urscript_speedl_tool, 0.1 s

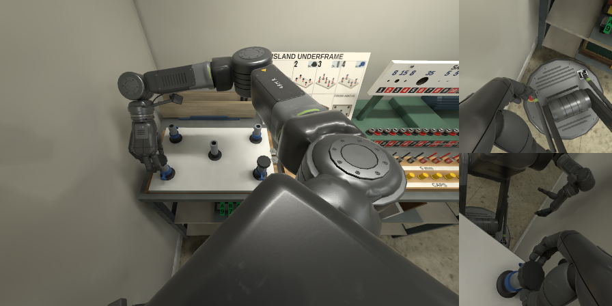R -222 470 306, -1 100 0, 6 0 -100, 44, tips 15 17 124, 24 76 125, 6 76 125, -10 41 66, -21 39 60. L -176 628 -106, 68 71 -17, 56 -66 -51, 96, tips 15 12 123, 21 -106 124, 4 -106 125, -13 -107 122, -28 -104 102. Base. Head -46 54. Camera 1417, 1 81 58, 100 -1 0

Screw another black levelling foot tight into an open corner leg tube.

speedl(in_tool([-0.005, 0.000, -0.006, 0.00, 0.00, 0.32]), a=5) # right
rq_move(159) # right
set_thumb([0.000, 0.009, 0.000]) # right
set_index([0.003, -0.011, 0.000]) # right
set_middle([0.000, -0.012, 0.000]) # right
set_ring([0.000, 0.000, 0.000]) # right
set_little([0.000, 0.000, 0.000]) # right
speedl(in_tool([0.000, 0.000, 0.000, 0.00, 0.00, 0.00]), a=5) # left
rq_move(0) # left
set_thumb([0.000, 0.000, 0.000]) # left
set_index([0.000, 0.000, 0.000]) # left
set_middle([0.000, 0.000, 0.000]) # left
set_ring([0.000, 0.000, 0.000]) # left
set_little([0.000, 0.000, 0.000]) # left
set_base([0.000, 0.000, 0.00])
set_head([0.00, 0.00])
